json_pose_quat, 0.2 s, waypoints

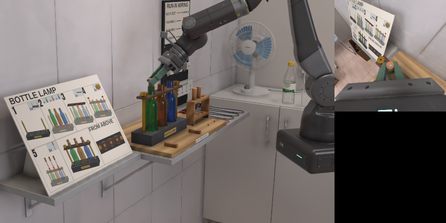R 641 -184 240, 72 3 -70, 4 -100 0, 19. Camera 1041 1489 586, -26 -93 -26, -97 26 2
{"arm": {"position": [0.641, -0.184, 0.240], "rotation": [0.010, -0.921, -0.018, -0.389], "gripper": 0.019}}

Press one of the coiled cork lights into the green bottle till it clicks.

{"arm": {"position": [0.641, -0.183, 0.236], "rotation": [0.008, -0.923, -0.019, -0.385], "gripper": 0.000}}
